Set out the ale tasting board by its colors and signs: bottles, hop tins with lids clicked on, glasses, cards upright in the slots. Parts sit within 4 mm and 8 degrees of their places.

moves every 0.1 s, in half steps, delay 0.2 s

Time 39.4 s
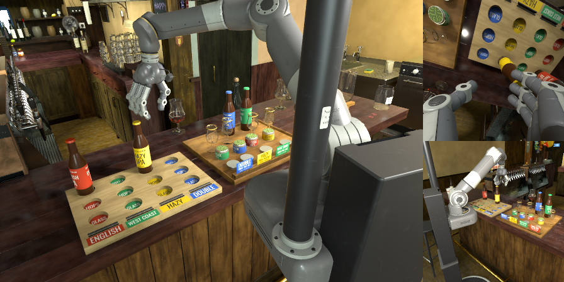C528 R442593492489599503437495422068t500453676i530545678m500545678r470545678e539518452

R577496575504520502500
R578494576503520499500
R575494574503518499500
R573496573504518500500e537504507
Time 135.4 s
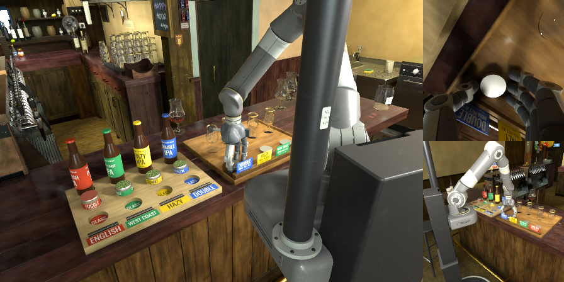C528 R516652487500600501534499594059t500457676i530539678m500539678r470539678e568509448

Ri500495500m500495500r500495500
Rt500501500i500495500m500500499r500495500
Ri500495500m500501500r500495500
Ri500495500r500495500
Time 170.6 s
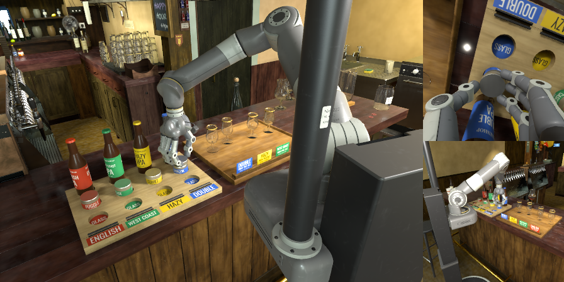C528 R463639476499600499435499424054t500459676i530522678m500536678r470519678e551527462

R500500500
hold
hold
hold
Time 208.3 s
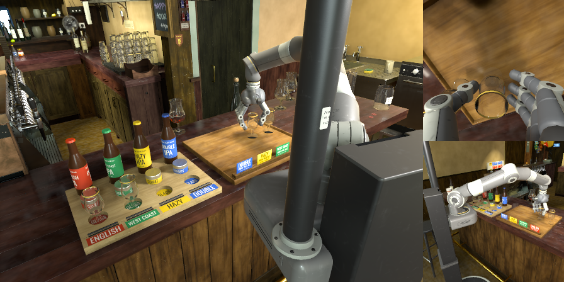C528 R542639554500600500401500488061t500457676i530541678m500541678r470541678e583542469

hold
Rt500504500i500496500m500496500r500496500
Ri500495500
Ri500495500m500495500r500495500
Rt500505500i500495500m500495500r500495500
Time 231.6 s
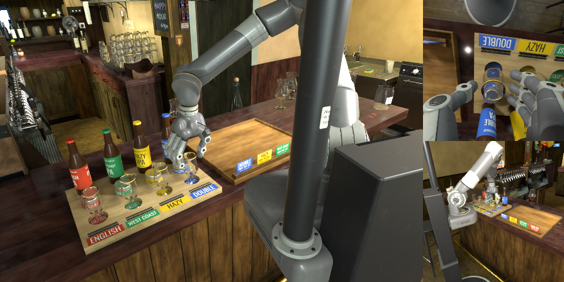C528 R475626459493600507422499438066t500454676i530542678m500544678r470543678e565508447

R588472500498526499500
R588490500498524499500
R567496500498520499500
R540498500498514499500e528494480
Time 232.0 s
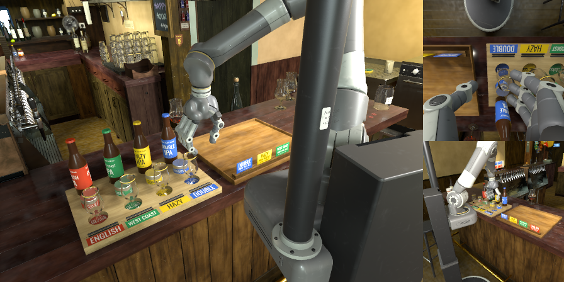C528 R489613459495599509413500450066t500454676i530542678m500544678r470543678e579500435

R516500499e511498496
hold
R500500500501500498500
hold
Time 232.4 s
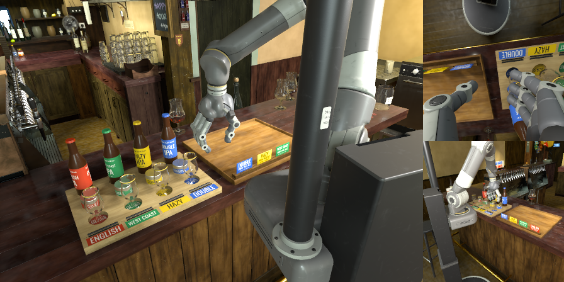C528 R499613459495600508409499459066t500454676i530542678m500544678r470543678e586497429

hold
Rt500498501i500504500m500501501r500504501
Rt500488504i500523502m500512503r500523502
Rt500471504i500547499m500528503r500547498
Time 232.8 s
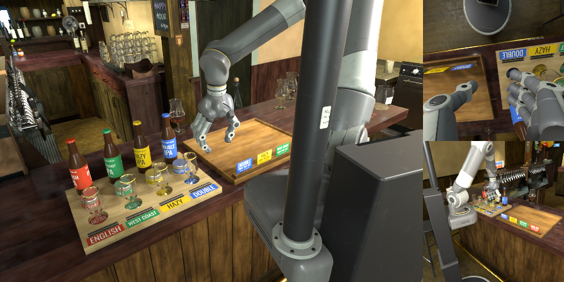C528 R499613459496600509409500459066t500454676i530542678m500544678r470543678e586497429

Rt500461501i500563487m500535501r500563487
Rt500465497i500552483m500532498r500551484
Rt500479496i500537481m500523496r500537480
Rt500488497i500520487r500520486
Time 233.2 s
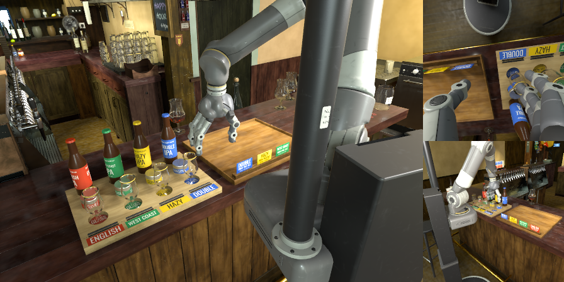C528 R499613459496600509409500459113t500431680i530585678m500568682r470586678e586497429

Rt500492498i500511491
Rt500496499i500504496
R503500504500504500500t500506499m500492500
R512500508500514500500t500513500m500487500r500501499
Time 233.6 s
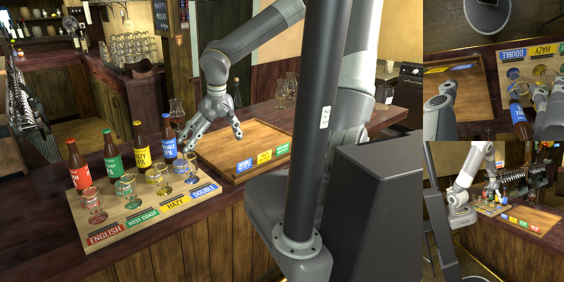C528 R499613459496600509409500459152t500408677i530623659m500590678r470623658e586497429

R522500514503530499500m500488500
R532504521504546497500t500509499m500489500
R539506524504556497500t500507499m500489500
R542508528505560498500t500507499m500488500e487484473
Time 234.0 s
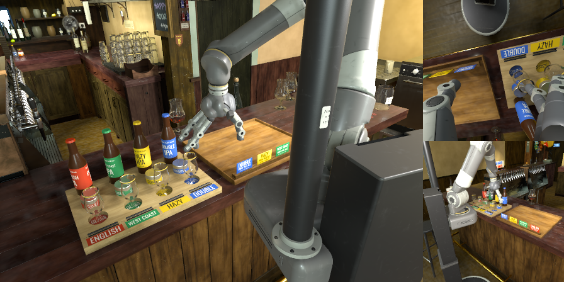C528 R502613461497599510404500471137t500418677i530620661m500578678r470624657e585496426

R544508529506562496500t500507500m500489500e483486476
R545508530506562496500t500507500m500488500e479488480
R544508529505562498500t500508500m500488500e480490486
R544508529505562498500t500508500m500488500e481494493
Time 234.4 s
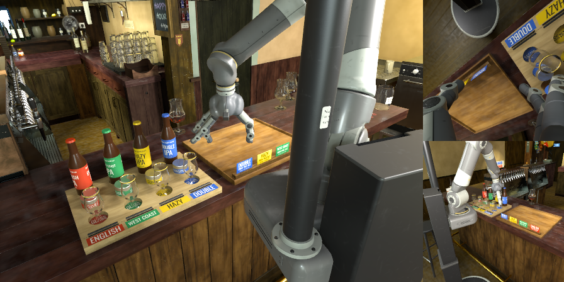C528 R511615467505599513401502517116t500426676i530620661m500565678r470625657e582492421

R544508529506562496500t500509500m500488500e483498498
R544508529506562496500t500509500m500488500
R544508529504562497500t500510500m500488500
R543508531504562497500t500510500m500488500
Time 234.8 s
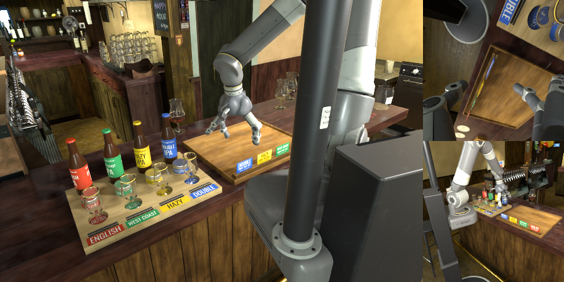C528 R521616473513598513421502561094t500434676i530620661m500551678r470625657e578491419

R545510532506562496500t500510500m500488500
R545510532506562496500t500509500m500488500e501508521
R544508529506560496500t500511500m500488500e506512523
R545508532506560496500t500511500m500488500
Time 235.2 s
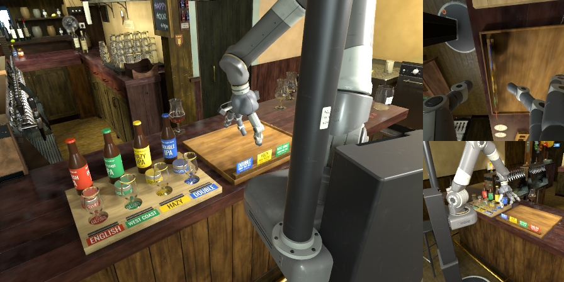C528 R530618479519598508454501589073t500443676i530620661m500539678r470625657e576492422

R545508530505562498500t500512500m500488500
R544508529505562498500t500512500m500494500
R545508532502562496500t500512500m500495500
R545510532497562496500t500513500e515524537
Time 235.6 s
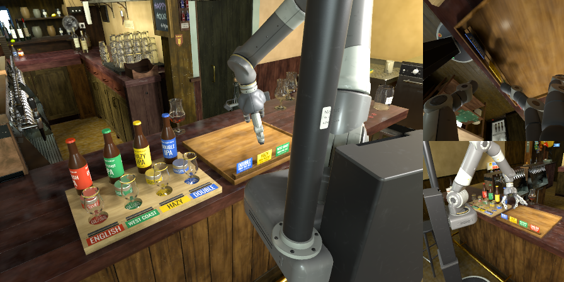C528 R541620487524597501507498600044t500456676i530620661m500523678r470625657e578494427

R546510532497562496500t500513500e519528539
R546508532496562496500t500513500
R545508530495560497500t500503499i500504496m500496499r500499501
R545510532496560498500t500503500i500505496m500500499r500501500
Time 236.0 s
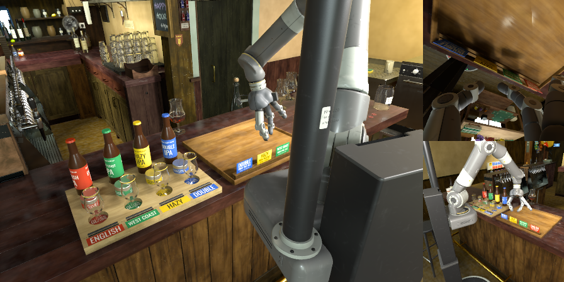C528 R552622494524596488553497585025t500470676i530620661m500519678r470625657e581499434

R546510532496562498500t500504500
R547508531495562497500t500504500m500502500e526530529
R547508531495560497500i500504496e527532527
R547510531496562496500e526530524
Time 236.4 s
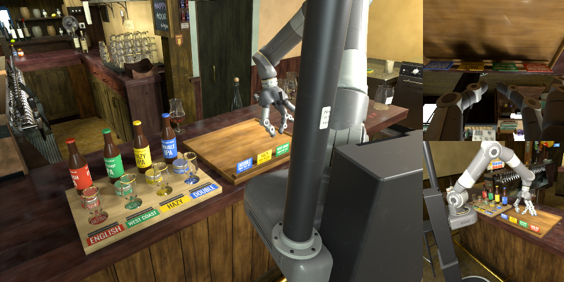C528 R562624500516595475587499550018t500476676i530621660m500518677r470625656e584506441

R548510529496562496500
R548508529495562497500i500504496
R547508531496562498500
R547510531496560498500
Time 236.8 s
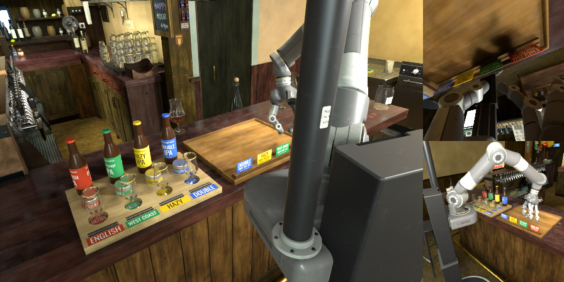C528 R572626507504594466600497503016t500479676i530622660m500518678r470625656e590513447

R548510529496560498500e533530510
R548508529496562498500i500504496e535528506
R547508526495562497500e529524506
R545508525496558498500e525520504
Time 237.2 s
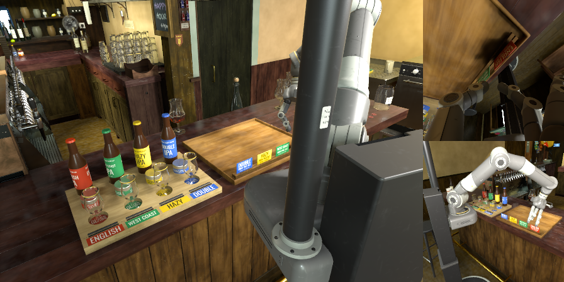C528 R582628514488593464590495457016t500479676i530622659m500518678r470625656e596519451

R536510523496548498500e521516502
R524516514498532499500e516514504
R512516506501516498500e509508500
hold
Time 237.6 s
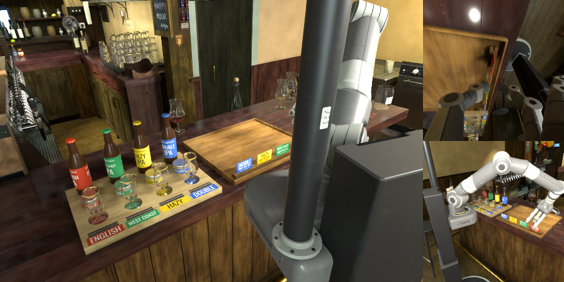C528 R592630520474592469563491423016t500479676i530622659m500518678r470625656e602524452

R498500499500500500500
hold
hold
hold
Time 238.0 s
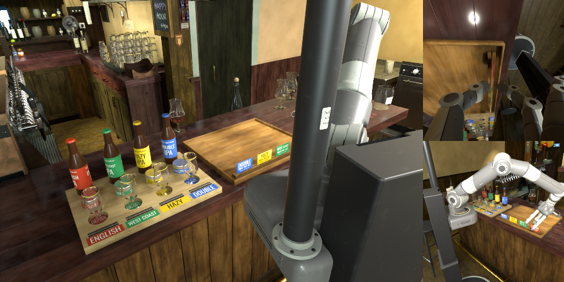C528 R593632520473592471557491418016t500479676i530622659m500518678r470625656e603526452

hold
hold
R509510505
R517520511
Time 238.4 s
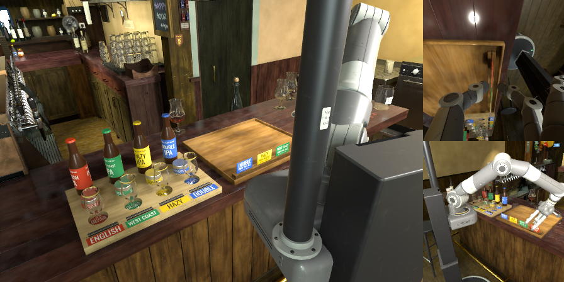C528 R593632520473592471557491418016t500479676i530622659m500518678r470625656e603526452

R519534512
R516544508
R508542502
R502528501
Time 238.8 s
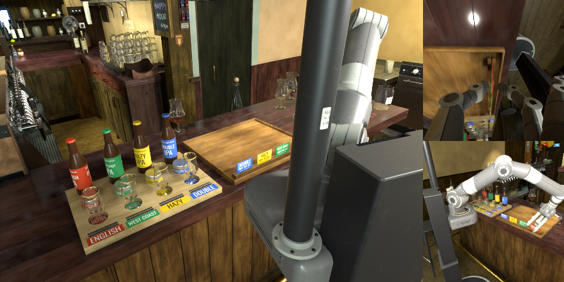C528 R596637522472592471557491418016t500479676i530622659m500518678r470625656e604530454

R500514500
hold
R500500500
hold
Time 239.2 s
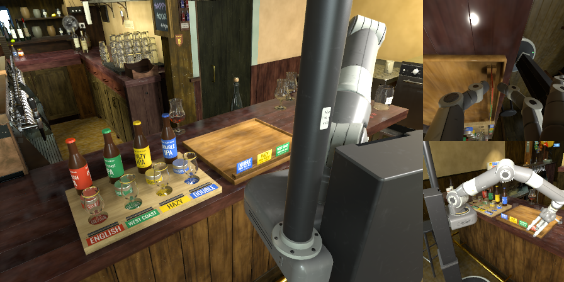C528 R597643523472592471557491418016t500479676i530622659m500518678r470625656e605534456

Rt500505500i500503497m500497501
Rm500496501
Rt500505500m500495500
Rt500506500i500503497m500494500
Rt500505500m500494500
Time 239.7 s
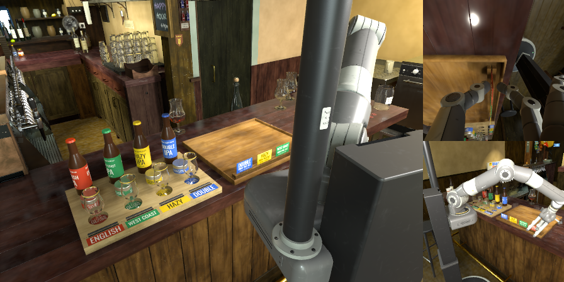C528 R597644523473592471557491418010t500482676i530621660m500516679r470625656e605534456

Rt500505500m500494500
Rt500506500m500495500
Rt500504498i500503497m500494497r500498502
Rt500507496i500500499m500488494r500494505
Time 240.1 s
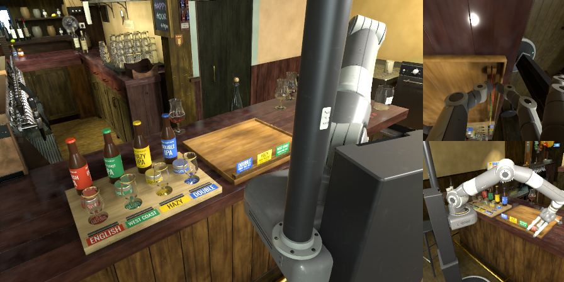C528 R597643523473592471557491418000t500487676i530621661m500510679r470625656e605533456

Rt500511494i500496503m500481490r500493506
Ri500494505m500483492r500493506
R500496500i500495504m500483492r500492506
R500480500i500496503r500492506
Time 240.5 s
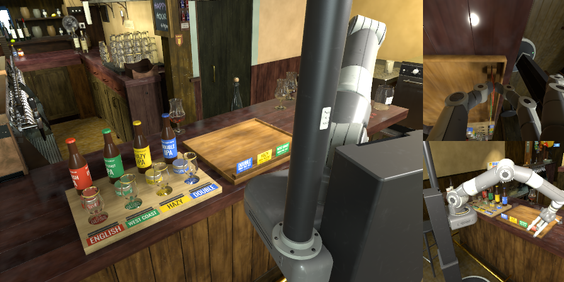C528 R597643523473592471557491418000t500489675i530615665m500509678r470620661e605533456

R498458499r500492506
R488432492i500497502r500492505e493460478
R475418483r500492505e489446470
R451434464e481438463
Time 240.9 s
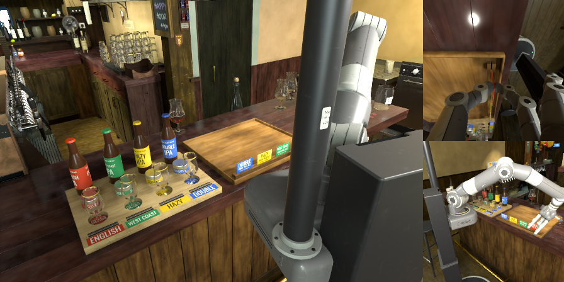C528 R597637522473592471557491418000t500489675i530610669m500509678r470611668e604531455

R427460450i500499501r500493504e475438461
R414482443e472444463
R410494439e471452465
R411498437r500497501e472458468
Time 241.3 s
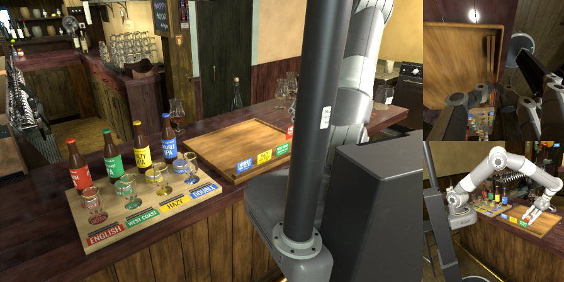C528 R584625514473592471557491418000t500489675i530609670m500509678r470603673e600518447

R410496439498500504500
R412496440r500497501
R411498441r500496501
R412498440
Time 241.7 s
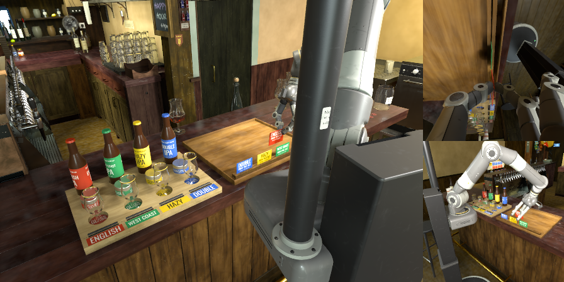C528 R564624500472591471557492418000t500489675i530606672m500509678r470598675e594507439

R410498439e470474476
R412496440e473478478
R412496440499500502500
R412498440
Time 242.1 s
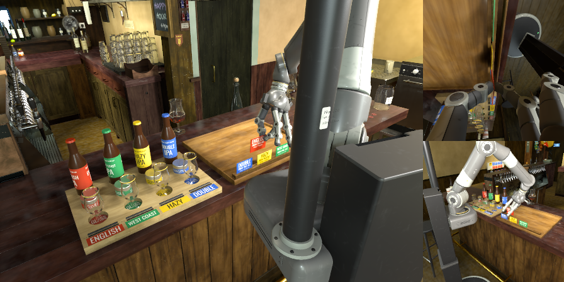C528 R544624486472591471557491418000t500489675i530606672m500509678r470594676e586500433

R410498439497500501500
R412498440
R412498440499500502500e474488485
R412498440
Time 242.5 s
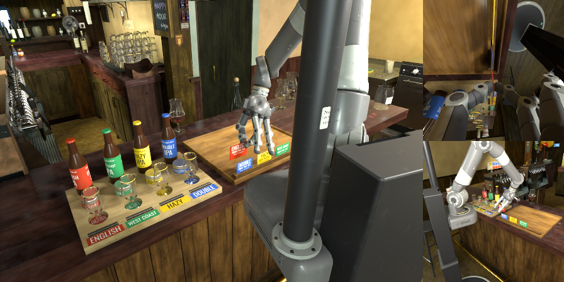C528 R524623473471591470557491418000t500489675i530606672m500509678r470594676e578495428

R412496440
R412496440499500502500
R412498440
R412498440e471498499
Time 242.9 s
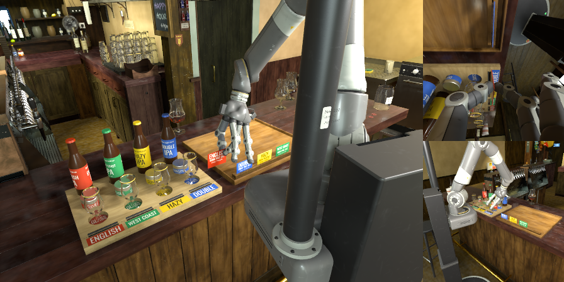C528 R504623459471591470557491418000t500489675i530606672m500509678r470594676e570492424

R411498441
R411498441498500504500
R410498439
R412498440
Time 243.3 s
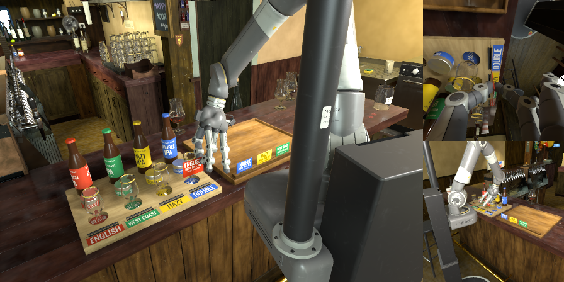C528 R484623445471591469557491418000t500489675i530606672m500509678r470594676e562492424

R414498441
R422496450e454504493
R435498456e450500479
R440498459e447498471
